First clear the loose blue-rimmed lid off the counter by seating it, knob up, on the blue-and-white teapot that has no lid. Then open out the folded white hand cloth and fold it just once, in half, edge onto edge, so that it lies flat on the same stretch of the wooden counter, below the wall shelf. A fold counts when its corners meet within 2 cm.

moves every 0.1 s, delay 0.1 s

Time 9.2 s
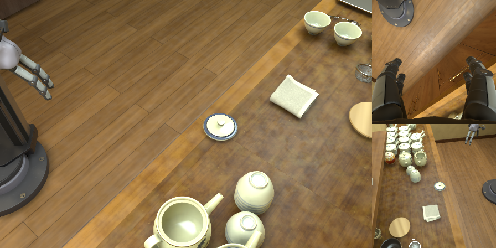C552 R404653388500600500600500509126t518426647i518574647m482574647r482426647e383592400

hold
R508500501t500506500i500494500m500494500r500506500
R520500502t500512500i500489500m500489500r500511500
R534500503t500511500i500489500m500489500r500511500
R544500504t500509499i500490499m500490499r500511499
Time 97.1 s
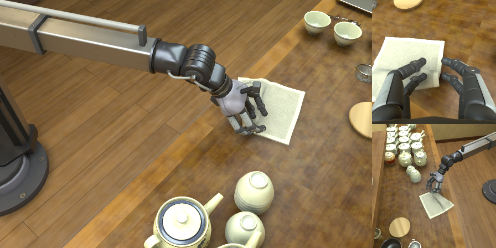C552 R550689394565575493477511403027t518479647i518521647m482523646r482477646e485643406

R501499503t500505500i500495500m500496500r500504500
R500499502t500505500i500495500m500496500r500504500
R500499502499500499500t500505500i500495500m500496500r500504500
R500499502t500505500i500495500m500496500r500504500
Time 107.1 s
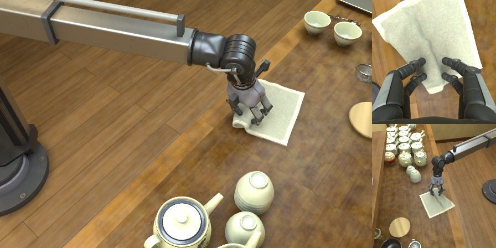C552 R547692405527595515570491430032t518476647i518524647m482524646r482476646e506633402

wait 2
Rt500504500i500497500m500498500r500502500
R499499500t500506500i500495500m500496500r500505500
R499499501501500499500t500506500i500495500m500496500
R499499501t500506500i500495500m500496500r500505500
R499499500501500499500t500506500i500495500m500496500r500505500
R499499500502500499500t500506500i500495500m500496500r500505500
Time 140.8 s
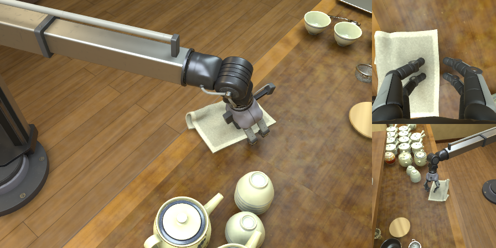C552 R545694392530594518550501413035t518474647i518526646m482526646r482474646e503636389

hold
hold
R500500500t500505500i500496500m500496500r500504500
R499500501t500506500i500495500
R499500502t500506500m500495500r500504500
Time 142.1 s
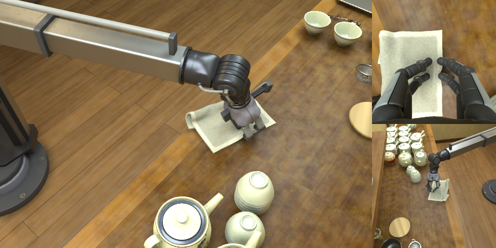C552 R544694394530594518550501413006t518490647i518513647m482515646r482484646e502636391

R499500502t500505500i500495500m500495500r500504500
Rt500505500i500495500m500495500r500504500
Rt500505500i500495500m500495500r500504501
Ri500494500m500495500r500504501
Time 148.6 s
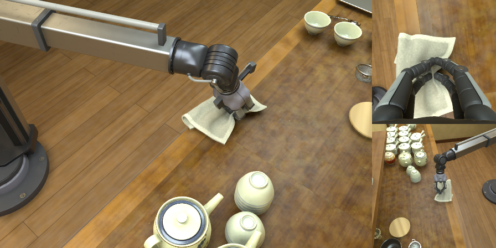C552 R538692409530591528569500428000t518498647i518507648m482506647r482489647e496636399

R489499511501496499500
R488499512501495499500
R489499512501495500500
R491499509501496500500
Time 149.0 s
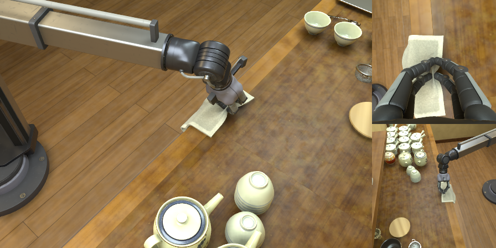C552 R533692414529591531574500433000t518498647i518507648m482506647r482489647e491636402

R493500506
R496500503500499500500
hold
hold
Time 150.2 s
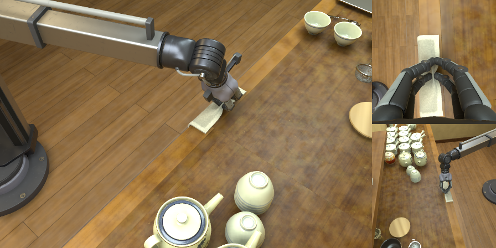C552 R531692416528590532575500434000t518498647i518507648m482506647r482489647e490636403

hold
hold
hold
hold
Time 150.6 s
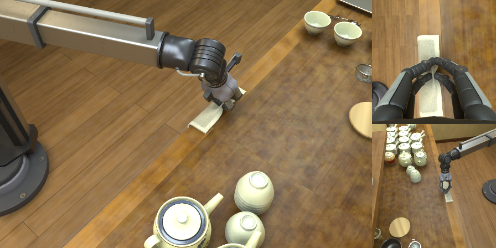C552 R531692416528590532575500434000t518498647i518507648m482506647r482489647e490636403

hold
hold
hold
hold
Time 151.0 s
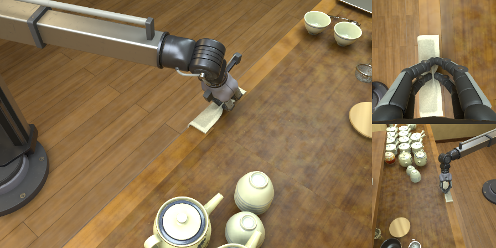C552 R531692416528590532575500434000t518498647i518507648m482506647r482489647e490636403

hold
hold
hold
hold
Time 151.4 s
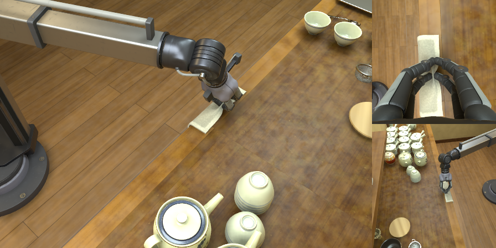C552 R531692416528590532575500434000t518498647i518507648m482506647r482489647e490636403

hold
hold
hold
hold
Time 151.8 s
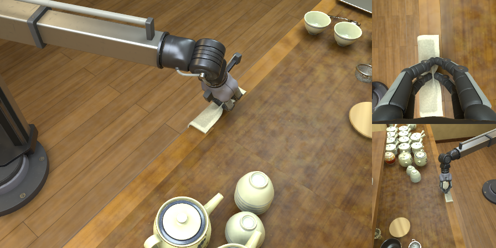C552 R531692416528590532575500434000t518498647i518507648m482506647r482489647e490636403

hold
hold
hold
hold
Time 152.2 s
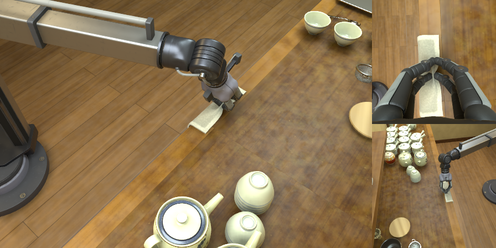C552 R531692416528590532575500434000t518498647i518507648m482506647r482489647e490636403

hold
hold
R501500500
R506500503500499499500
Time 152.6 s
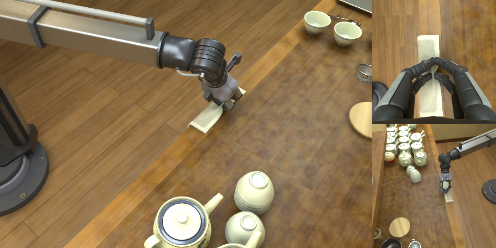C552 R531692416528590532575500434000t518498647i518507648m482506647r482489647e490636403

R512499506
R519500507499499499500
R524500506498499498500
R526500503496499497500
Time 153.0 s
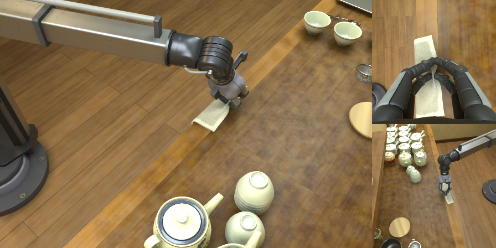C552 R539691418530590531576497435000t518498647i518507648m482506647r482489647e496636406

R526500500495500496500
R526500495495500495500
R524499490495500495500
R522499486495500495500
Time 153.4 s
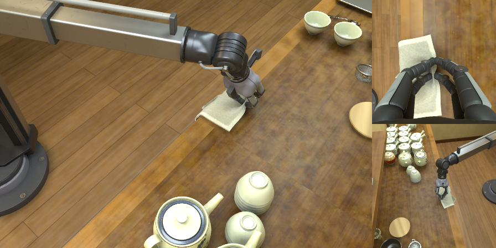C552 R550691417535590525576488436000t518498647i518507648m482506647r482489647e504636407

R521499484495500495500
R519500484491501495500
R518500485487501495500
R516499488484502495500
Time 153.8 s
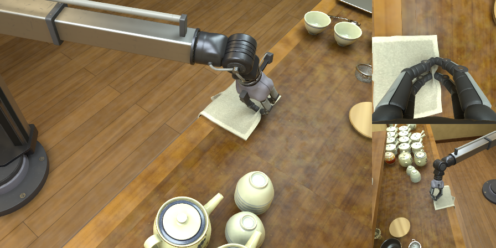C552 R559691410542590513574474438000t518498647i518507648m482506647r482489647e509636408

R513498489484503495500
R509497492486503496500
R506496495489503497500
hold
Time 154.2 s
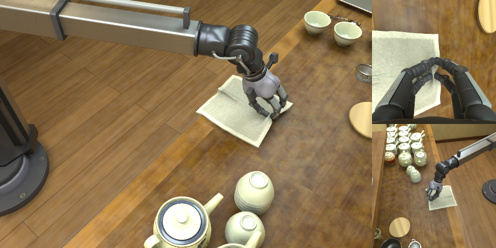C552 R563690406547588494570458442000t518498647i518507648m482506647r482490646e510636415

R501499499
hold
hold
hold
hold
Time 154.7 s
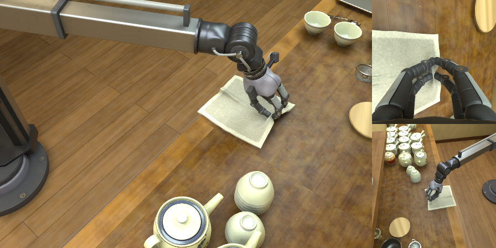C552 R564690405548587492569457442000t518498647i518507648m482506647r482490646e510636415

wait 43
R500503500e500503501
R500508500e500508501
R500511500e500511501
R500507500e500507501
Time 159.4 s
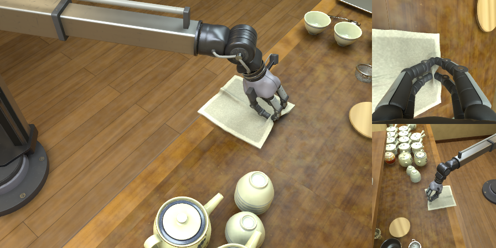C552 R564693405548588492569457442000t518498647i518507648m482506647r482490646e510639415

hold
Rr500539474
hold
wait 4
R503498498498500499500
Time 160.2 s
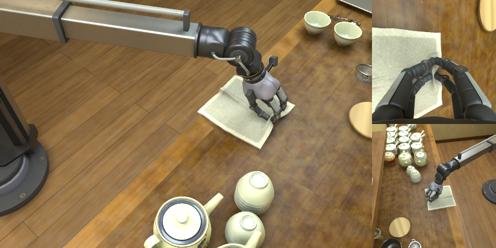C552 R563693405548588492569457442000t518498647i518507648m482506647r482490646e510639415

R506497496497500497500
R508495494496500496500
R508494492495500495500
R507494493496500496500
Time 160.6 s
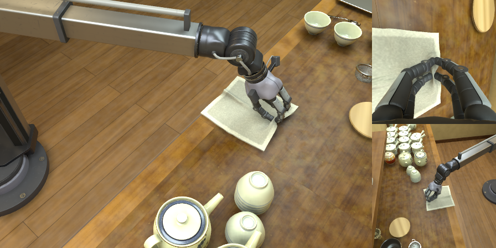C552 R567691403552584487567450444000t518498647i518507648m482506647r482490646e510639416

R506495495497500496500
hold
hold
R500500500
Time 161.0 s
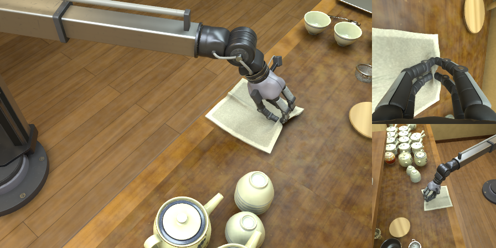C552 R568690401555582485565447446000t518498647i518507648m482506647r482490646e510639416

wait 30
Rt500519487i500469478m500471480r500530482
Rt500497496i500494493m500496494r500507495
Rt500482499i500516498m500516499r500487500
Rt500483500i500520500m500519500r500483501
Rt500482502m500520501r500481502
Rm500510501r500490501
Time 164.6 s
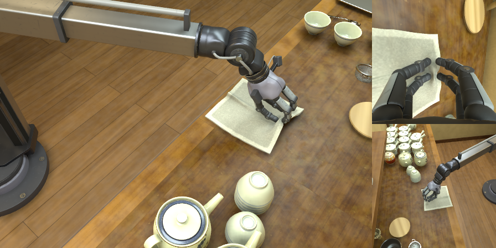C552 R568690401555582485565447446023t518481646i518520646m482521646r482479646e510639416

Rm500503500r500497500
Rm500499500r500501500
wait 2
R500498500
R500492500e500492501
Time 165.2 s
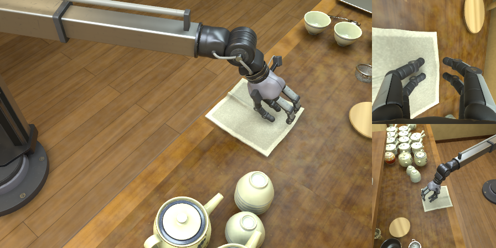C552 R568690401555582485565447446036t518474647i518526647m482526647r482474647e510639416

R500483500e500484501
R500477500e499479501
R500474500e499477501
R500476500e500477501
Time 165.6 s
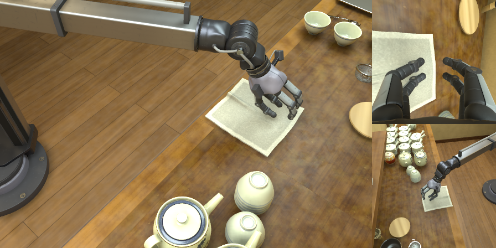C552 R568682401555582485565447446036t518474647i518526647m482526647r482474647e510631416

R500481500e501481500
R500490500e501490500
hold
hold
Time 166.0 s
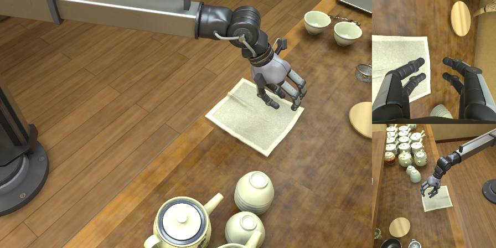C552 R568676402555582485565447446036t518474647i518526647m482526647r482474647e510625416

hold
hold
R498503506504506502500
R496507513509513503500
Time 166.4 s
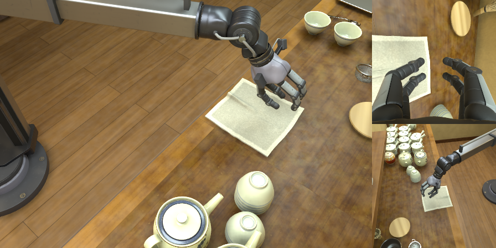C552 R568676402554583485564449442036t518474647i518526647m482526647r482474647e510625417

R494508519513520504500
R492508522515524504500
R492507524516526503500
R492506524515527502500
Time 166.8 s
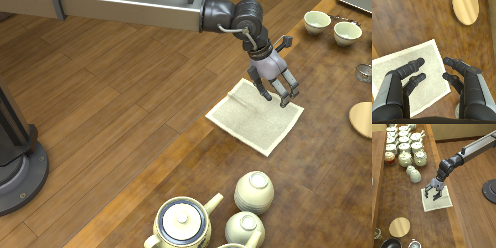C552 R564680411545589487542466416036t518474647i518526647m482526647r482474647e512625424

R491505522513528501500
R491504522511528501500
R491504523510529501500
R491504522509530501500
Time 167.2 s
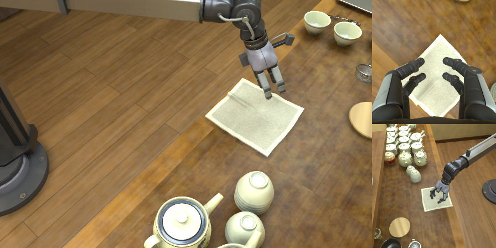C552 R560682421537592486503483401036t518474647i518526647m482526647r482474647e513625433

R491504521509530501500
R490504521509529502500
R490505521509529503500
R491505520508529503500
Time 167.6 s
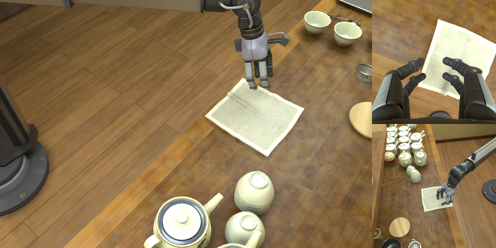C552 R555684430528595483461495408036t518474647i518526647m482526647r482474647e514625443

R493504517507523503500
R494503512505517502500
R497502505503509501500
R499501501501503501500
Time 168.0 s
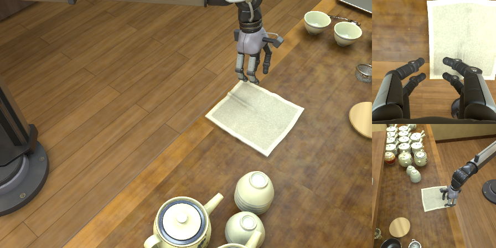C552 R553685435520597484438500421036t518474647i518526647m482526647r482474647e515625447

hold
hold
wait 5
R500502500
R500509500e500509500
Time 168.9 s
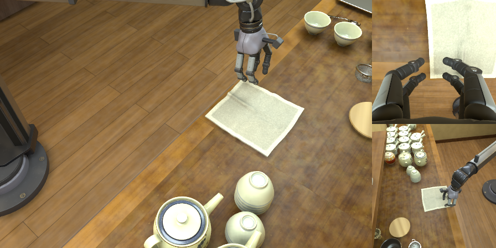C552 R553685435520597484438500421036t518474647i518526647m482526647r482474647e516626447

R500517500e500517500
R501522500e500521500
R501519500e500519500
R500512500e500512500
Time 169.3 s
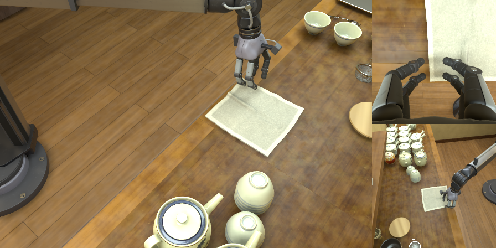C552 R553692435520597484438500421036t518474647i518526647m482526647r482474647e516633447

hold
hold
hold
hold
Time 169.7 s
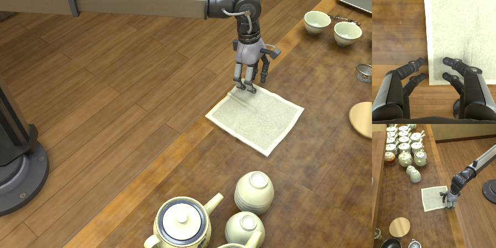C552 R553694435520597484438500421036t518474647i518526647m482526647r482474647e516635447

R499500499t500503500i500497500m500497500r500503500
Rt500506500i500495500m500495500r500505500
R499500498i500495500r500505500
R499500498t500506500i500495500m500495500r500505500
R498500498t500506500i500495500m500495500r500505500
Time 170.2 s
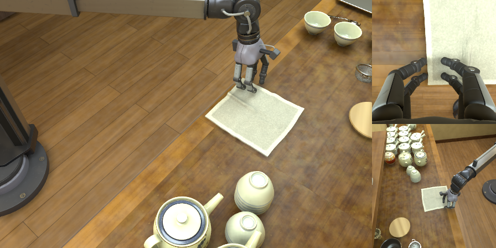C552 R552694434520597484438500421025t518480647i518521647m482521646r482479647e515635446

R498500498t500506500i500495500m500495500r500505500
R499500498t500506500i500495500m500495500r500505500
R499500498t500505500i500495500m500495500r500505500
R499500498t500505500i500495500m500495500r500505500
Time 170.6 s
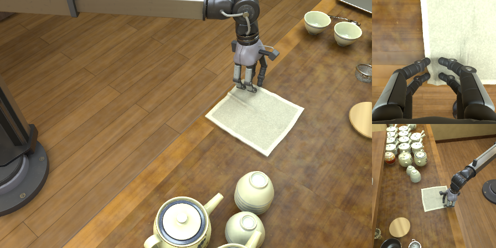C552 R552694434520597484438500421012t518488647i518515647m482516646r482484647e515635445

R498500498t500505500i500495500m500495500r500505500
Rt500505500i500495500m500495500r500505500
R499500499t500505500i500495500m500495500r500506500
Rt500506500i500495500m500495500r500506500
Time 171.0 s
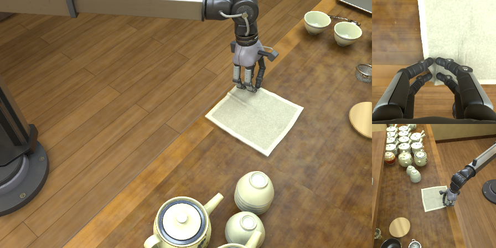C552 R551694433520597484438500421000t518494647i518509647m482511646r482489647e514635445

Rt500506500i500495500m500495500r500506500
Ri500494499m500495500r500507499
Ri500493499m500495500r500508499
Ri500492499m500496500r500504499
Rt500509496i500489495m500491496r500512495
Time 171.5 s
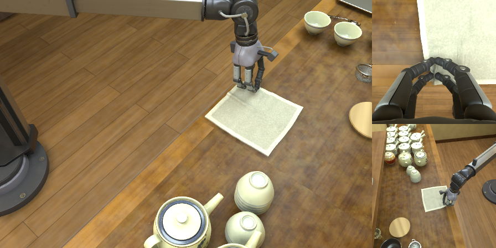C552 R551694433520597485438500421000t518496648i518508649m482508648r482492649e514635445

R500501499499500500500t500520489i500474485m500475486r500527485
R500499500496500499500t500529482i500462473m500463475r500539473
R500497500491499499500t500530479i500459469m500460471r500542469
R499494500486499500500i500459470m500461472
